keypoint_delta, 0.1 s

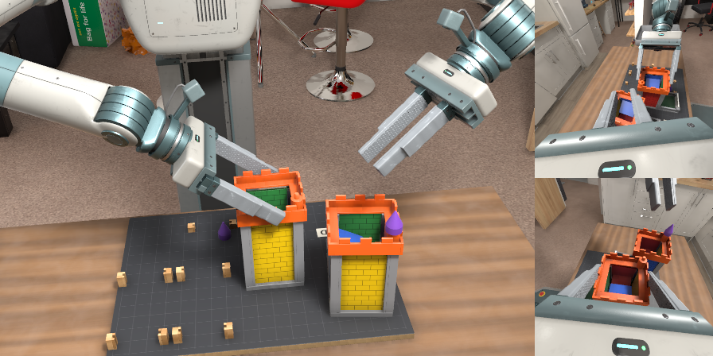R -21 578 789, 79 61 7, 9 0 -100, 106. L 132 485 735, -74 58 -34, -42 -1 91, 30. Camera 753, -3 57 82, 100 5 0

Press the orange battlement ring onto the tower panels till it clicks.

R500507501501500489499500509 L500500500500500500500500500
